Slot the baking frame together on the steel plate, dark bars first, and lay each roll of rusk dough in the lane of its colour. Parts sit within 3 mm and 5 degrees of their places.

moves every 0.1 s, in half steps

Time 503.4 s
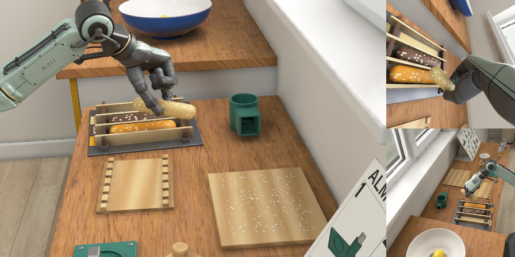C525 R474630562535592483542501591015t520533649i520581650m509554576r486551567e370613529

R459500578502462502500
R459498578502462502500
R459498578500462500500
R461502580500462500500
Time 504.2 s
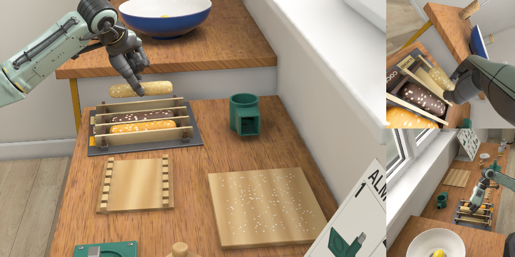C525 R458632594538592504490500599015t520533649i520581650m509554576r486551567e371613534

R491522518500492500500
R495524507500496500500
R498522500
R500516498
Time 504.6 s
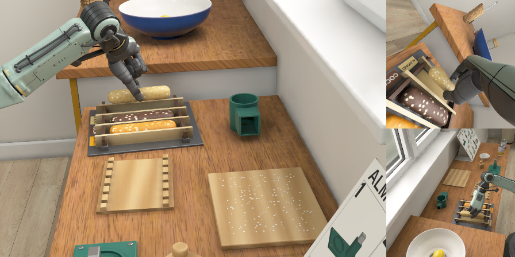C525 R457638597538592505486501599015t520533649i520581650m509554576r486551567e370613534

R500510500
hold
hold
hold
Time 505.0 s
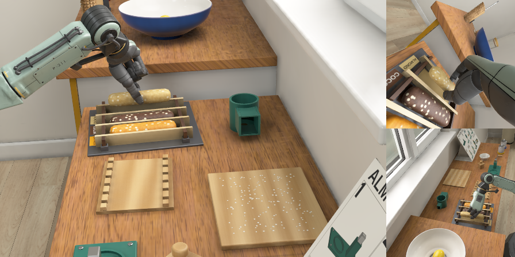C525 R457639597538592505486500599015t520533649i520581650m509554576r486551567e370613534

R495500497501498494500
R491504496502498489500
R489506496504500481500
R493508497505500474500
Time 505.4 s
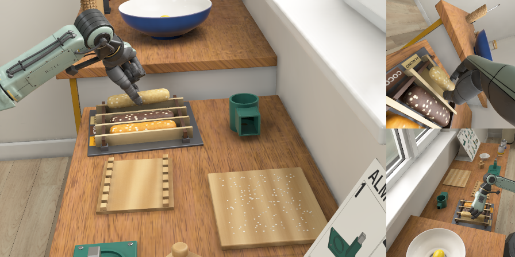C525 R456640596545589507485500599015t520533649i520581650m509554576r486551567e364614532

R494512499505500473500
R496512499504500471500
R496512499505500474500
R496508499504500481500
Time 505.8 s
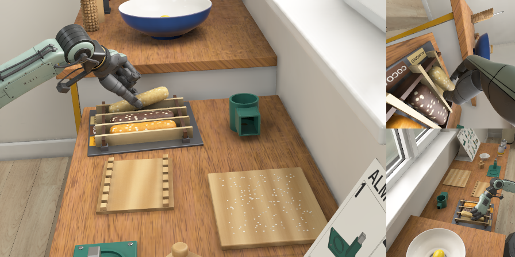C525 R456642596562578509485500599015t520533649i520581650m509554576r486551567e353615527

R498506498501500487500
R500504500500500492500
hold
hold
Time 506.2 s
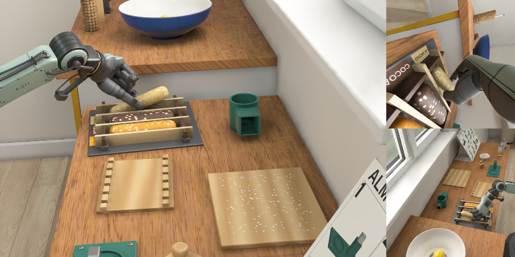C525 R456643596567573510485500599015t520533649i520581650m509554576r486551567e350615526

hold
R498500498t500505499i501495499
Rt499500500i500499500
R500500500t500499500i500501500
hold
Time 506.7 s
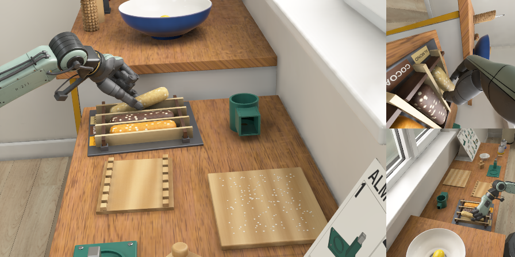C525 R456643596567573510485500599018t519531649i520583650m509554576r486551567e349615525

Rt501500500i500501500
Rt500497500i499502500m500499502r500499502
Rt500493500i499505500m500499505r500498505
Rt500492500i500504500m500499508r500499506
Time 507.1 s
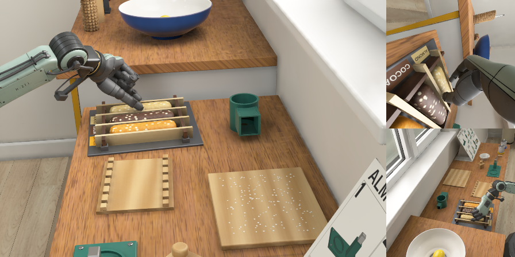C525 R456643596567573510485500599023t519527649i519586650m509553580r486550570e349615525

Rt500496500m500499508r500499507
Rm499500507r500499507
Rm499500505
Rr500499503
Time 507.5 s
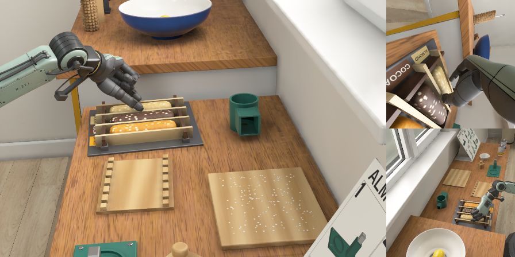C525 R456643596567573510485500599026t519525649i520588650m508552588r486549578e349615525

R500496500
R500488500r500500501
R500478500
R500470500
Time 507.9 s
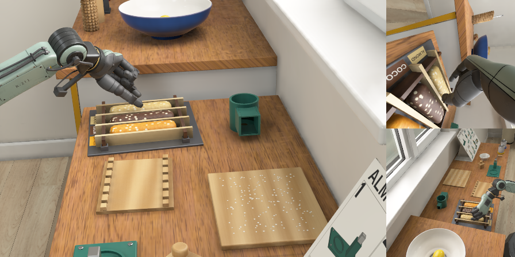C525 R456640596567573510485500599026t519525649i520588650m508552589r486548579e350615526

R500470500500500502500t500497500i500502500m500500501
R500478498499500504500t500494500i500506500
R500482498498500511500t500492500i500507500
R497474496498500519500
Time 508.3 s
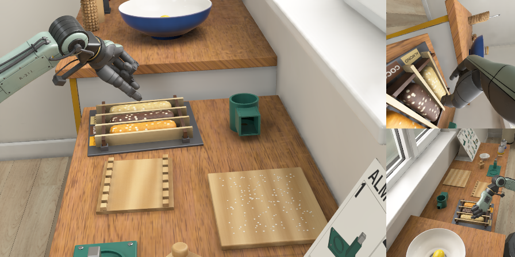C525 R455635596564576510485500599034t519519649i520593650m508552589r486548580e353615527

R497464495497500525500
R497460495495500527500
R497458496494500530500
R495458495494500530500
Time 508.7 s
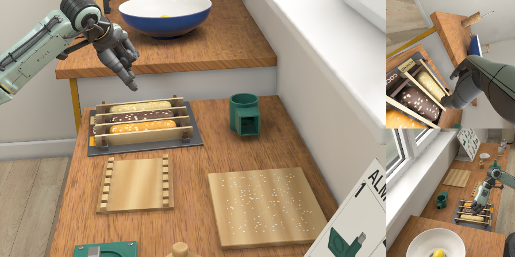C525 R454626595546589507485500599038t519516649i520595650m508552590r486548580e365614532

R497462495495500527500
R497468496497500523500
R497476496497500517500
R498486498498500511500
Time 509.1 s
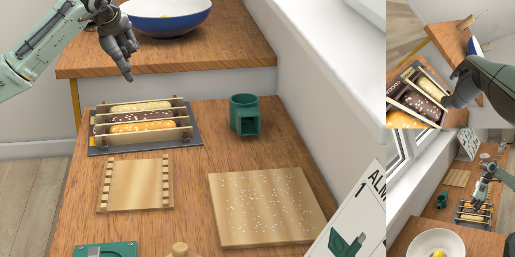C525 R452620594532594505485500599038t519516649i520595650m508552590r486548580e375611535

R500492500
R500496500
R500496500
R500496500
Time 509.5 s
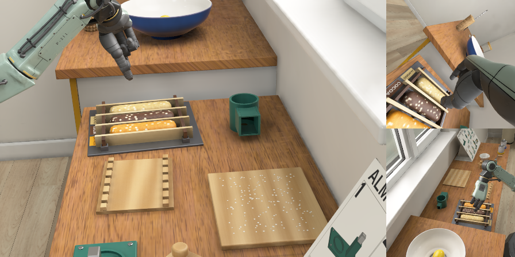C525 R452620594531595505485500599038t519516649i520595650m508552590r486548580e377611536

hold
hold
hold
hold
